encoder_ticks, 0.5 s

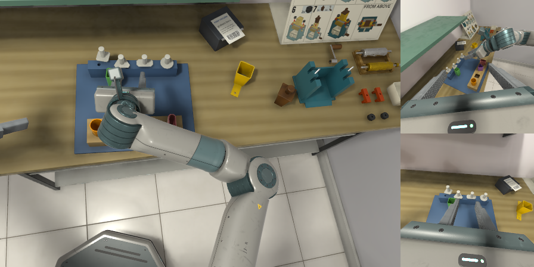R joints 74 14 -68 113 -149 97 66, 687 52 1057, 75 19 -63, 24 -97 1, 48. L joints 58 63 -13 142 -91 79 33, 492 230 1219, 64 -57 -51, -65 -76 4, 128. Torso joints 688. Base. Camera 318 -108 1773, 34 -7 -94, 22 -96 16
2890,2205,1274,3331,355,3149,2804,48,2709,2768,1902,3665,1014,2944,2419,128,688,0,0,2048

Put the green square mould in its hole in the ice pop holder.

2873,2101,1169,3148,276,3036,2858,49,2711,2766,1901,3666,1013,2945,2420,128,689,0,0,2048
